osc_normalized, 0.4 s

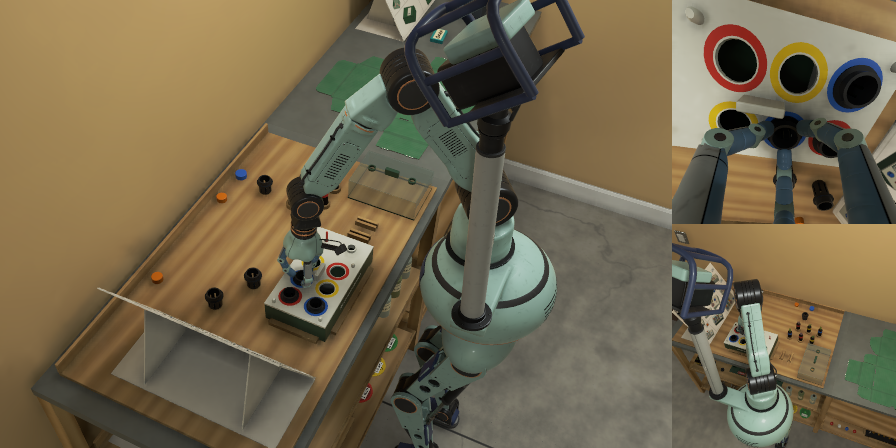R 336 244 948, 2 4 -100, 30 95 4, 30, tips 0 -21 146, 21 13 147, -20 12 146. Base. Camera -213 1238 2313, 29 -63 -72, -90 -44 2

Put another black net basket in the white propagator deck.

[0.000, 0.000, 0.000, 0.000, 0.000, 0.000, 0.51, 0.000, -0.084, 0.025, 0.122, 0.078, 0.057, -0.137, 0.055, 0.062, 0.000, 0.000, 0.000]
